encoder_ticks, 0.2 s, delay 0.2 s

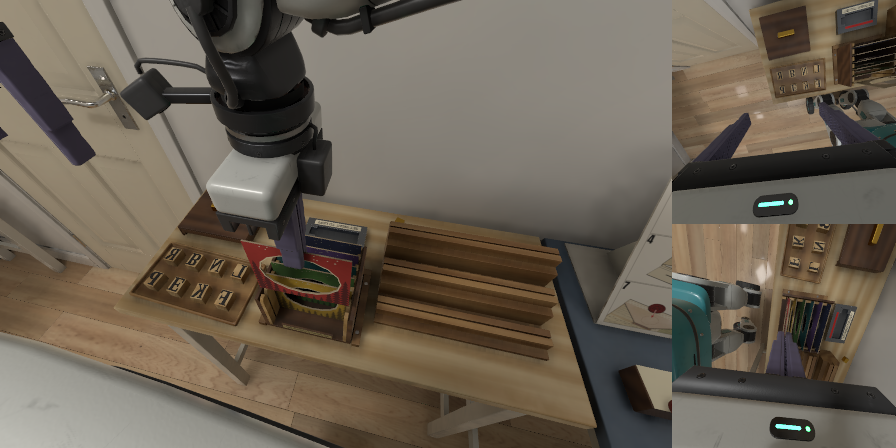R joints 131 -11 -106 88 -47 72 -8, 317 127 234, 0 0 -100, 100 7 0, 1. L joints 11 110 15 107 -62 109 -158, 315 442 336, 0 0 -100, 0 -100 0, 128. Torso joints 355. Base. Camera 144 22 520, 62 19 -76, 29 -96 0
3538,1920,840,3046,1517,2866,1957,1,2176,3298,2221,3261,1340,3283,249,128,355,0,0,2048

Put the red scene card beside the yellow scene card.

3520,1912,823,3059,1500,2837,1966,0,2176,3298,2221,3261,1340,3283,249,128,355,0,0,2048
